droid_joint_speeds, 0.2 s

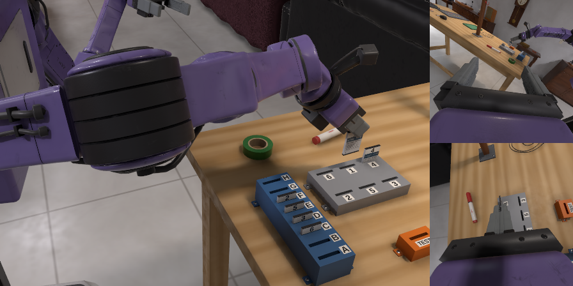R joints 116 29 58 90 -96 -46 -104, 685 -93 124, 70 19 -69, 21 -98 -5, 3. L joints 13 17 -122 107 42 143 -94, 410 438 165, 61 -79 -7, -76 -61 22, 94. Torso joints 661. Camera 330 -683 547, 14 80 -58, 99 -17 1

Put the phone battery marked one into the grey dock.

[-0.11, -0.03, -0.05, -0.01, -0.22, 0.08, 0.15, 1.00, 0.00, 0.00, 0.00, 0.00, 0.00, 0.00, 0.00, 0.00, 0.000]
